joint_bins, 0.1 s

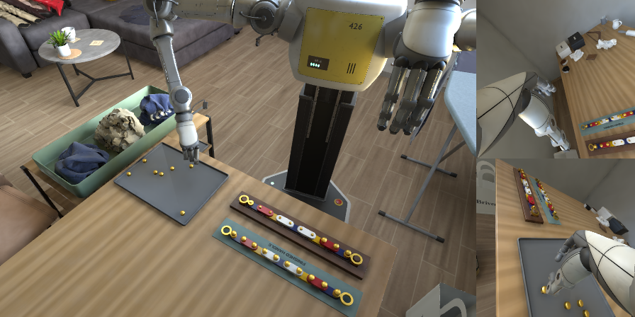R joints 12 94 -71 117 -33 -5 98, 384 -403 77, 0 0 -100, 82 57 1, 14, tips 16 29 122, 18 73 124, 7 47 80, -11 44 71. L joints 100 63 -58 123 83 -96 81, 580 127 582, 0 0 -100, -100 0 0, 104, tips 9 10 133, 25 -112 135, 6 -113 135, -11 -113 131. Torso joints 774. Base. Camera 1056 45 863, -66 -27 -71, -37 93 -1

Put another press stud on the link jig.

112 124 146 120 127 138 122 35 128 128 128 128 128 128 128 128 128 128 128 128 128 128 128 128 128 128 128 255 128 128 128 128 128 128 128 128 128 128 128 128 128 128 128 128
